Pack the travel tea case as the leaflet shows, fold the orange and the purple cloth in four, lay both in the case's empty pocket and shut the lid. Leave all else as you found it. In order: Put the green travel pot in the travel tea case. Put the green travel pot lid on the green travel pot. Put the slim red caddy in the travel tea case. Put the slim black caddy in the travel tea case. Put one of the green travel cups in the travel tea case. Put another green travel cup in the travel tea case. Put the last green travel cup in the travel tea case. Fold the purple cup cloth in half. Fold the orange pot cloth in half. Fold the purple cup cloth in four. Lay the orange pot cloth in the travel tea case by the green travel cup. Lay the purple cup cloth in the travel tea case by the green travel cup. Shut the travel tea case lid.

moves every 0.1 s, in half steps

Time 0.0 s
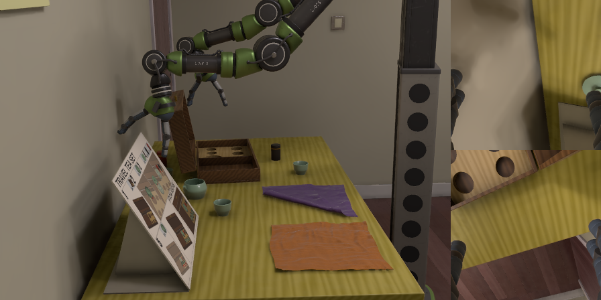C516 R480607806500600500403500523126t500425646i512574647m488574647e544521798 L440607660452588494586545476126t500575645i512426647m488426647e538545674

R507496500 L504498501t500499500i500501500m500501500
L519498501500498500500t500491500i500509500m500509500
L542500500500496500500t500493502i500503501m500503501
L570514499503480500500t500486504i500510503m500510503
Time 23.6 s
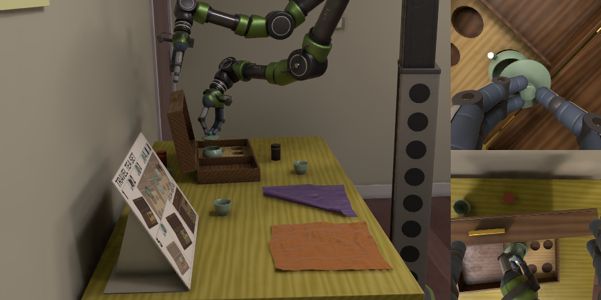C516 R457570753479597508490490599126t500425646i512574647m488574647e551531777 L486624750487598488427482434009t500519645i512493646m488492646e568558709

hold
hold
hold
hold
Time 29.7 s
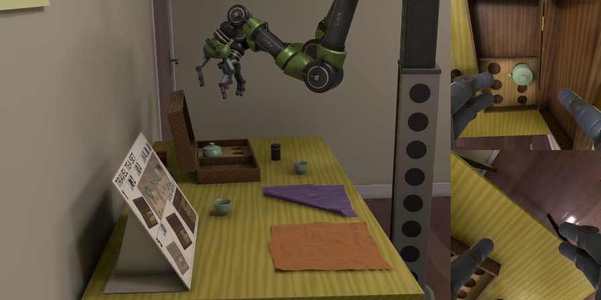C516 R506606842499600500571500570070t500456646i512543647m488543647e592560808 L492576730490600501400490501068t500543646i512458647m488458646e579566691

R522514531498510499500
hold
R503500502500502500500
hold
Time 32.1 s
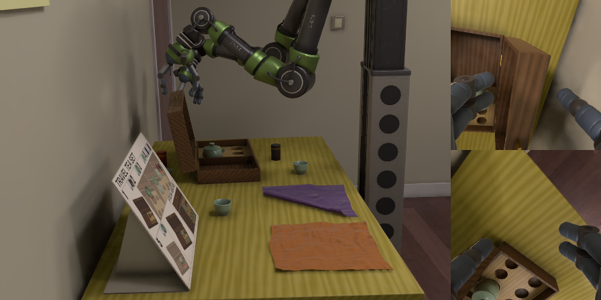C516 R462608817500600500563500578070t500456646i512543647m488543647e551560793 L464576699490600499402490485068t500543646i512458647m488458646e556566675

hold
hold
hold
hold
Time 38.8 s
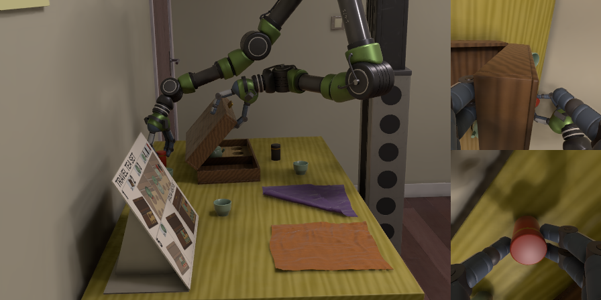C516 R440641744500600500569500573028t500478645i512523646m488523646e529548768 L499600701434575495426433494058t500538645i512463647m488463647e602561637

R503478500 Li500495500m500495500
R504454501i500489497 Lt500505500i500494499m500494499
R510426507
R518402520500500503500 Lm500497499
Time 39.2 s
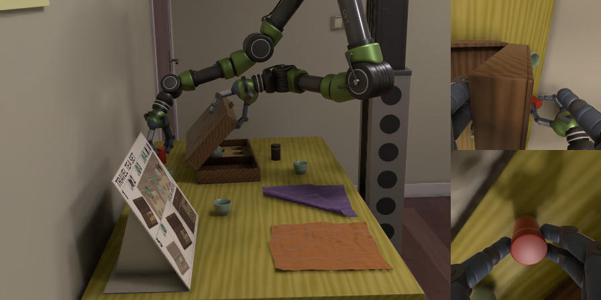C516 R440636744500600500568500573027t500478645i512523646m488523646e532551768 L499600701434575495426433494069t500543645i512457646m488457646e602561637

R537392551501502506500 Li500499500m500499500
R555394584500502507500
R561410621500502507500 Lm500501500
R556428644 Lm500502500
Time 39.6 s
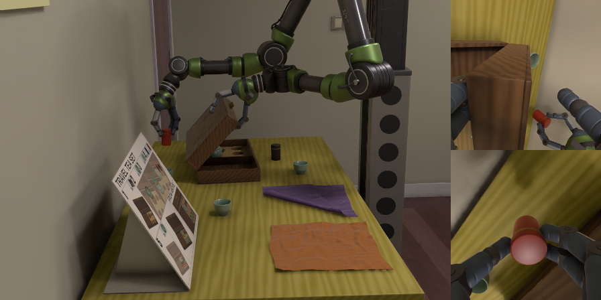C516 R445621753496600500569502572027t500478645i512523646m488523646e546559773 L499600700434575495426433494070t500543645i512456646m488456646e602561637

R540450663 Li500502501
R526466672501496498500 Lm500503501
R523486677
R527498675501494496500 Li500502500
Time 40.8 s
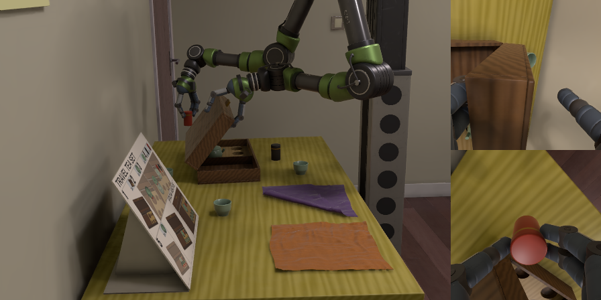C516 R460619810499600500565501576027t500478645i512523646m488523646e552561791 L494598700435576495424435495068t500543645i512458647m488458647e603563642

L409474493503500468500
L406476494503500458500m500501499
L404480492504500451500
L404488492506502447500m500500499
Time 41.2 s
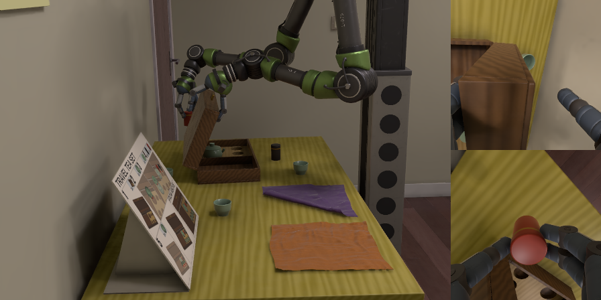C516 R460619811499600500565501576027t500478645i512523646m488523646e552561791 L480595699451587496413451493067t500543645i512458647m488459646e594567656

L406496494506502447500m500499500
L411502493505504449500
Rt500511497m500489497 L420502494504502454500
L435498495502502460500
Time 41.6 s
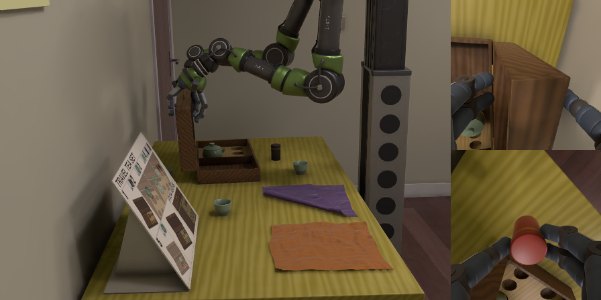C516 R460619811499600500565501576027t500478645i512523646m488523646e552561791 L466596699476597498403476493069t500544645i512458647m488459646e574569668

L458472497502502470500
R503498500 L482442497501502478500t500499500
L501420498501500488500
L511418498
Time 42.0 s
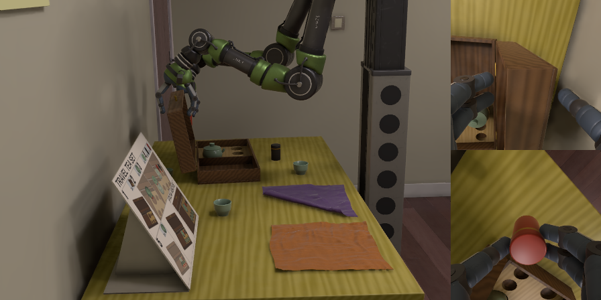C516 R460619811499600500565501576027t500478645i512522646m488522646e552561791 L461590698490600499401490493068t500543645i512458647m488459646e561567673

L513440499
hold
hold
hold
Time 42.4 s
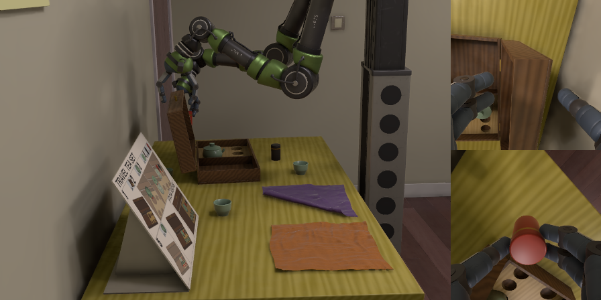C516 R460619811499600500565501576027t500478645i512522646m488522646e552561791 L463583698491600499401491493068t500543645i512458647m488459646e559566674

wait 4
R502498497
hold
hold
R527488493 L495490484502482494500
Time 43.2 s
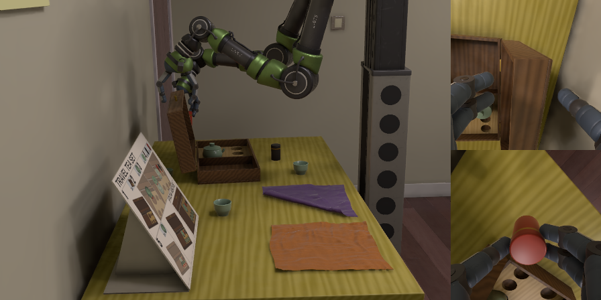C516 R460619811499600500565501576027t500478645i512522646m488522646e552561791 L463583698491600499401491493068t500543645i512458647m488459646e559566674

R557478487499502502500 L485482467507462487500
R594466469496504502500 L469476443510432480500
R617458447 L459478426514410473500
R616462408499504502500 L449490416518392471500
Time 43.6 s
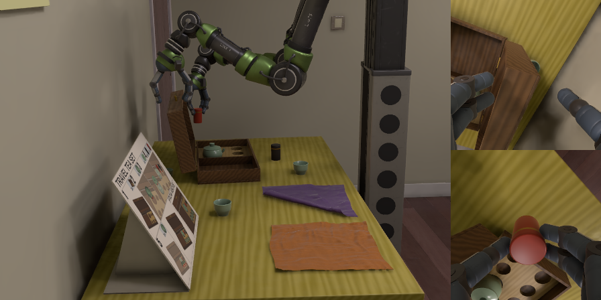C516 R473615806498600499567503575027t500478645i512522646m488522646e563565787 L458580691501600503408503460068t500543645i512458647m488459646e550564675

R599474374501504498500 L447504413524384470500
R570494346502504497500 L446522414526378474500
R546516334502504497500 L447538417528378478500
R529548343 L449552424529376484500
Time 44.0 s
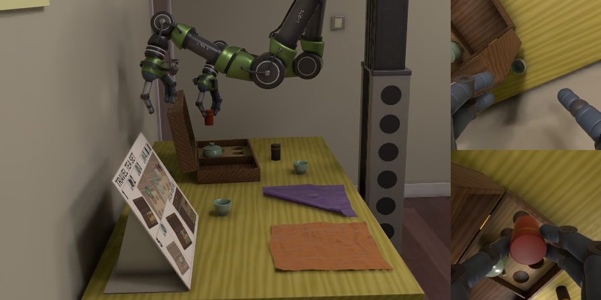C516 R483614784499600500568500573027t500478645i512522646m488522646e578569778 L450584679508597521451522416068t500543645i512458647m488459646e535558672

R520576364500502497500 L453564429528376488500
R513588403 L458572435527374493500
R508584441 L463578441527374497500
R506560472 L469584448523374502500
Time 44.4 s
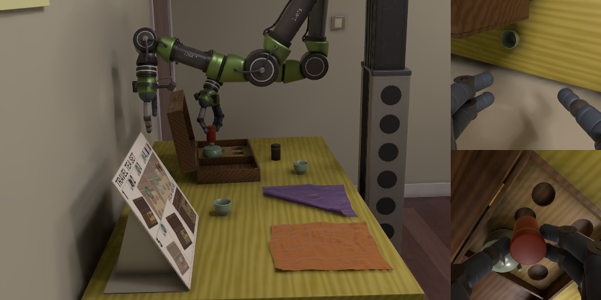C516 R485626769500600500569500573027t500478645i512522646m488522646e583569776 L443594669493593536512537408068t500543645i512458647m488459646e530555666

L474586454519374504500
L483586463515372506500
L489582470511372505500
L498578476506370505500
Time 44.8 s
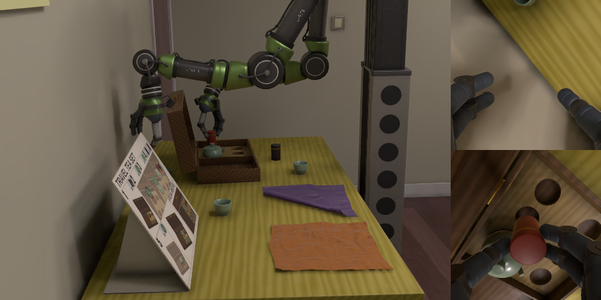C516 R485629768500600500569500573027t500478645i512522646m488522646e584569776 L439608664467589531564545438068t500543645i512458647m488459646e532556663

L503570482503370502500
L513562489500370497500
L519552494497370493500
L526542499498372489500
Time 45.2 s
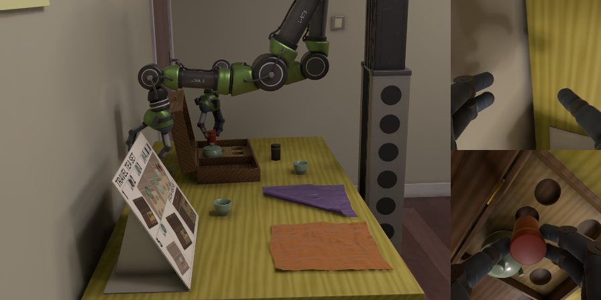C516 R485629768500600500569500573027t500478645i512522646m488522646e584569776 L440617661456590504589544491068t500543645i512458647m488459646e535558664

L530534502499372484500
L534524505502372480500
L536514509505374476500
L537506510510374473500
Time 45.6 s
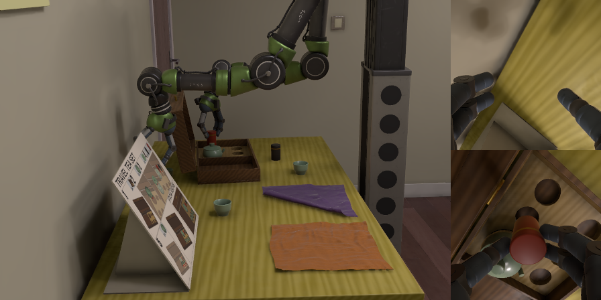C516 R485629768500600500569500573027t500478645i512522646m488522646e584569776 L445621662471593479579535550068t500543645i512458647m488459646e534557665

L539498511514376471500
L540490509521376468500
L540482509528378468500
L540474509535380469500
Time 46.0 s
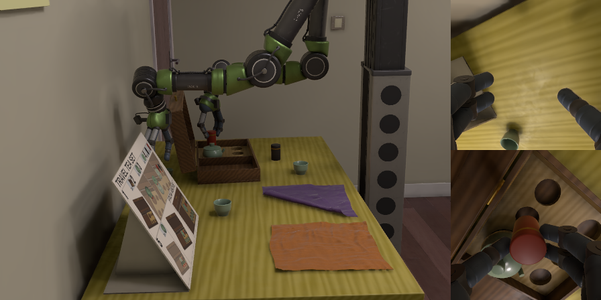C516 R485629768500600500569500573027t500478645i512522646m488522646e584569776 L451620663501598480536518591068t500543645i512458647m488459646e530555664

L541468508541382470500
L540460506546384474500
L535456506548390478500
L529458504545408486500
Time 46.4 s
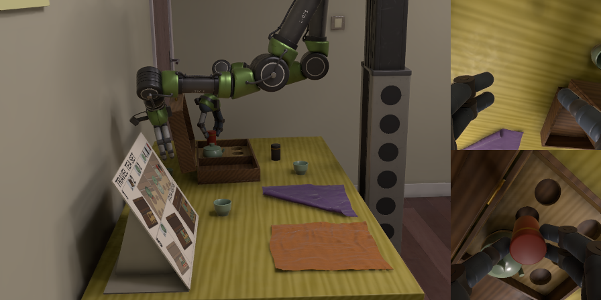C516 R485629768500600500569500573027t500478645i512522646m488522646e584569776 L457615665517598509478494597068t500543645i512458647m488459646e535557659

L524464505537428490500
L515476503525454496500
hold
hold
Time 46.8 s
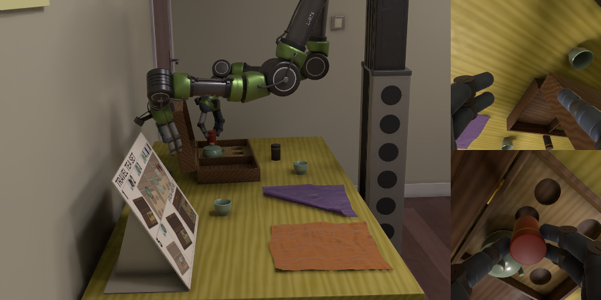C516 R485629768500600500569500573027t500478645i512522646m488522646e583569776 L459611665515595527454483587068t500543645i512458647m488459646e542561656

hold
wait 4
R502500501 L504498501
hold
R500500503
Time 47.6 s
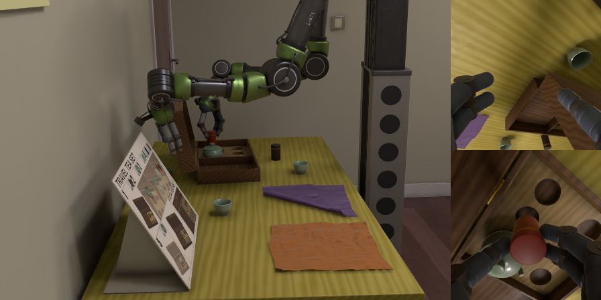C516 R485629768500600500569500573027t500478645i512522646m488522646e583569776 L459611666515595527454482587068t500543645i512458647m488459646e542561656

hold
hold
hold
R503514502
R502528504
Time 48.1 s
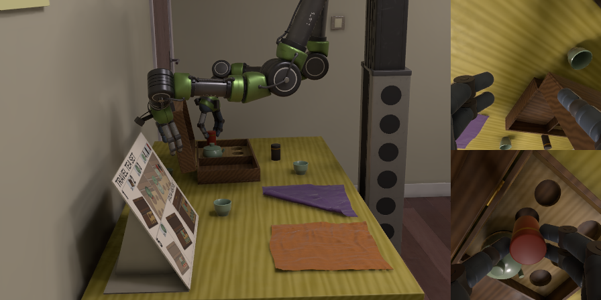C516 R485630768500600500569500573027t500478645i512522646m488522646e583569776 L459611666515595527454482587068t500543645i512458647m488459646e542561657

R502538504
R503538502
R502534501
R502530501
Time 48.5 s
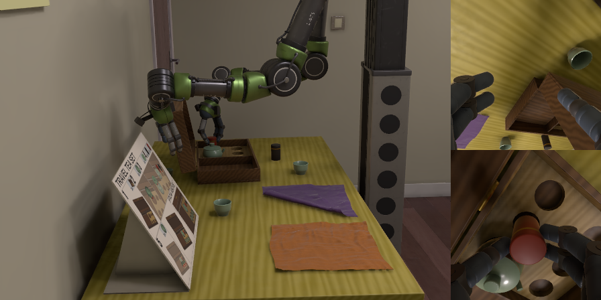C516 R485636768500600500568500573027t500478645i512522646m488522646e583569776 L459611666515595527454482587068t500543645i512458647m488459646e542561657

R502526501
R502524501
hold
R502508501
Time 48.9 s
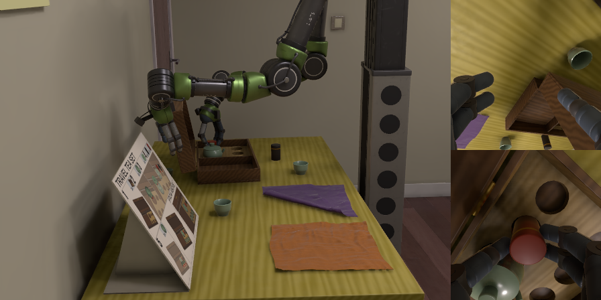C516 R485640768500600500569500573027t500478645i512522646m488522646e582569776 L459611666515595527454482587068t500543645i512458647m488459646e542561657

hold
hold
Rt500508498i500492498m500492498
Rt500503499i500497499m500497499
Rt500499500i500501500m500501500
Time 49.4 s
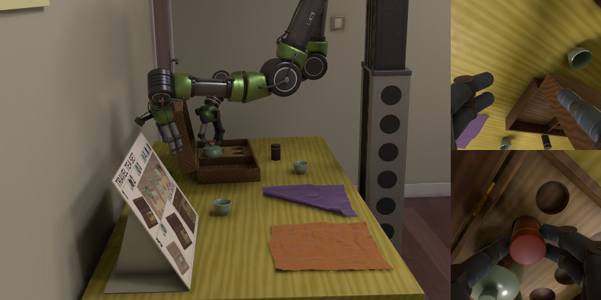C516 R485640768500600500569500573028t500477645i512522646m488522646e582569776 L459611665515595527454482587068t500543645i512458647m488459646e542561656

Rt500498500i500502500m500502500
Rt500497500i500504500m500504500
hold
Rt500498500 L503498502
Rt500498500
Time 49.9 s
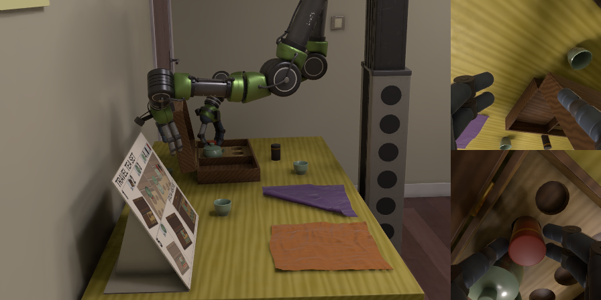C516 R485640769500600500569500573036t500473645i512527646m488526646e582569776 L459611666515595527454482587068t500543645i512458647m488459646e542561657

R503496500m500501500
R503482500
R502464501
R502444501i500501500
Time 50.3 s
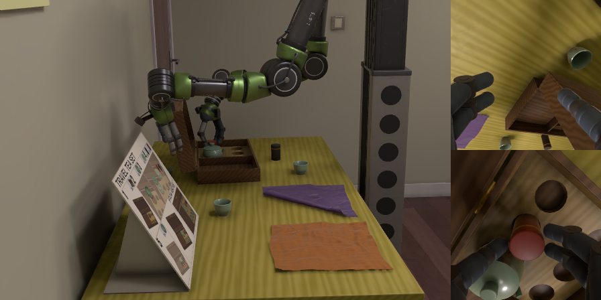C516 R485637768500600500569500573038t500472645i512527646m488527646e583569776 L459611666515595527454482587068t500543645i512458647m488459646e543561657

R502430501
R503428500
R503436500
R503456500
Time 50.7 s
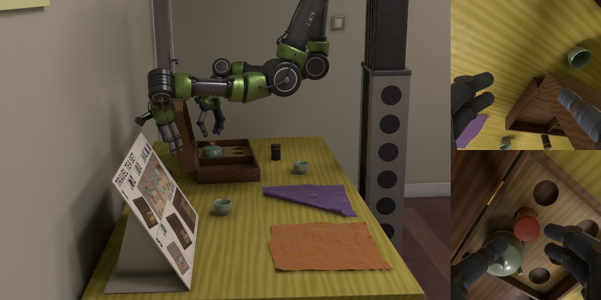C516 R485627768500600500569500573038t500472645i512528646m488527646e584569776 L459611666515595527454482587068t500543645i512458647m488459646e543561657

R502474501
hold
hold
hold
hold
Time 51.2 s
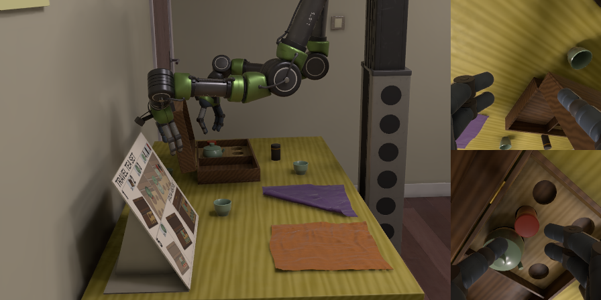C516 R485625769500600500569500573038t500472645i512528646m488527646e584569776 L459611666515595527454482587068t500543645i512458647m488459646e543561657

R522492496500496500500t500491500i500508500m500509500
R549482491500490500500t500484500i500516500m500516500
R586470483500482500500t500485500
R615458477500476500500
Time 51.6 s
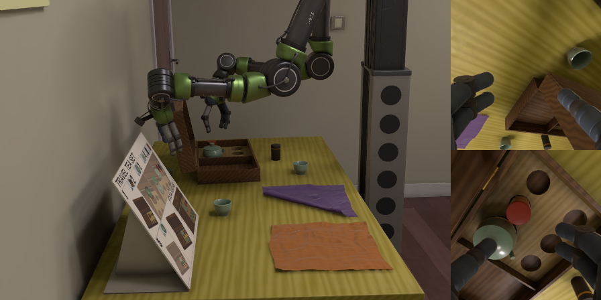C516 R492622767500600500565500576065t500458645i512541647m488541646e588569776 L459611666515595527454482587068t500543645i512458647m488459646e543561657

R638452474500472500500
R652450471500470500500
R657452470500468500500
R660458470500468500500
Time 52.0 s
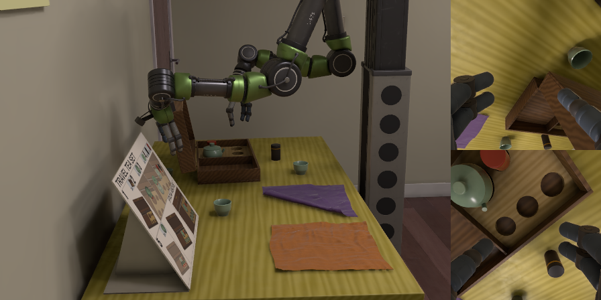C516 R514615763499600500552500586070t500456645i512543646m488543646e607567776 L459611666515595527454482587068t500543645i512458647m488459646e542561657

R660466470501466498500
R660482470500468497500
R645516474500470497500
R622550477498476499500
